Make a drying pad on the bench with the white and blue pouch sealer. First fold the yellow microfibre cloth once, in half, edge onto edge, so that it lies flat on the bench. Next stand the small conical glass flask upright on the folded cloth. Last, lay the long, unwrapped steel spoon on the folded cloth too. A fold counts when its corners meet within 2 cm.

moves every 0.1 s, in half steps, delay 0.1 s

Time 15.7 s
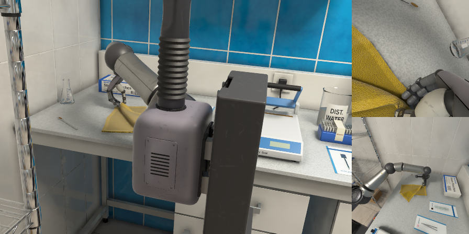C520 R452612589541591498409541505018t512523605i517554605m503555605r489554602e461551518

R504464498502500524500i500503500r501503500
R504472498502500518500
R502484498501500510500m500501500r500501500
hold
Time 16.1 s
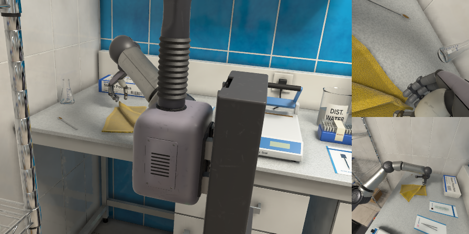C520 R452607588528596498404528505024t513521605i517557605m503557605r490558602e465546518

R502496498500500502500
hold
hold
hold
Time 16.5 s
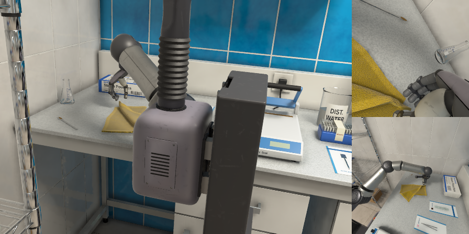C520 R452606589526597498404526506024t513521605i517558605m503558605r489558602e466545518

R514494480500490504500
R532486461501478506500e506468479
R563476429499458512500e517444466
R589470402498442516500t500498500i500502500m500501500r500502500e530428461
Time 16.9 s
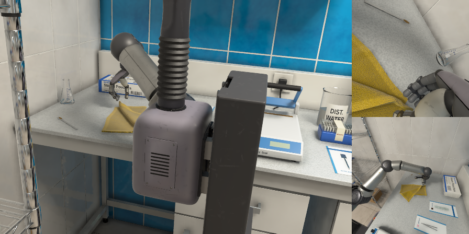C520 R454605586524597500403524501024t513521605i517558605m503558605r489558602e466543516

R605476385494430521500e544424461
R612486376492426523500t500496500i500504500m500504500r500504500e553430468
R614502376488424521500e556446480
R608512380486426520500t500496500i500503500m500504500r500503500e553458489
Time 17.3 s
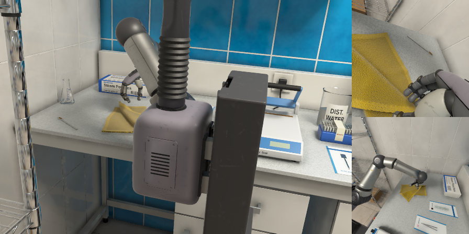C520 R467602572515599505406516471027t513520605i517560605m503559605r489560602e472530509

R590516400487438515500m500502500e542474498
R565514427489454511500
R538510456492474505500
hold
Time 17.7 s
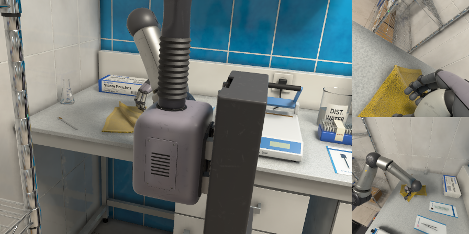C520 R485604551501600502426502433035t512516605i517563605m503563605r489563602e480524507

hold
R502498498500498500500
hold
hold
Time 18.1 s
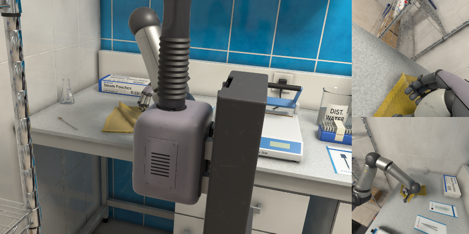C520 R487605549500600500429500429035t512515605i517563605m503563605r489563602e481524508

hold
R500508504500496500500
R505520512500492498500t500502500r500499500
R511540525500484498500t500501500i500499500m500499500
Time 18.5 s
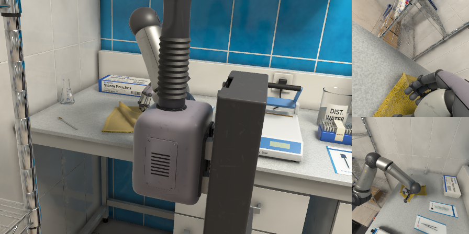C520 R487605549500600500430500429035t512515605i517563605m503563605r489563602e481524508

R513554531500478500500
R511554527500482500500e527524549
R506546516500488500500e526516536
R503530506
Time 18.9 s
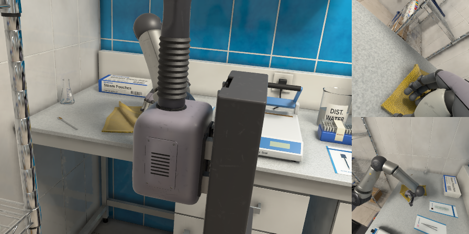C520 R489614554500600499438500421033t513516605i517562605m503562605r489562602e483528516

R502520498
R500510498
hold
hold
